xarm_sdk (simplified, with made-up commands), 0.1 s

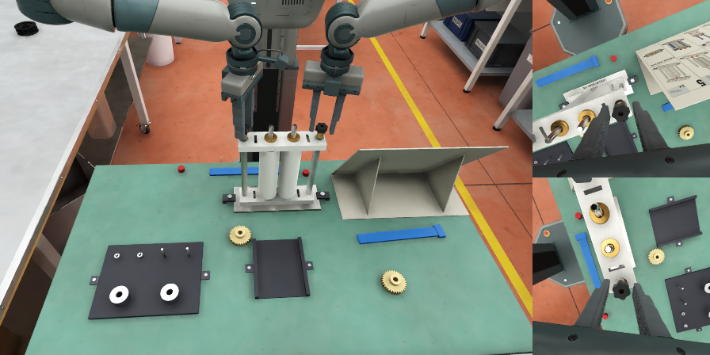R 445 -102 1051, 0 0 -100, 91 -42 0, 40. L 445 98 1052, 0 0 -100, 22 98 0, 40. Base. Camera 1111 -111 1602, -67 7 -74, 7 100 4
right.set_servo_cartesian([445.5, -102.2, 1051.5, -179.8, 0.0, 65.4])
right.set_gripper_position(265)
left.set_servo_cartesian([445.1, 97.8, 1052.0, -179.8, 0.1, 167.2])
left.set_gripper_position(267)
base.move(0.0, 0.0, 0.0)

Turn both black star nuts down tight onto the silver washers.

right.set_servo_cartesian([445.7, -102.3, 1051.6, -179.8, 0.0, 100.4])
left.set_servo_cartesian([445.3, 97.8, 1052.2, -179.8, 0.0, 201.7])
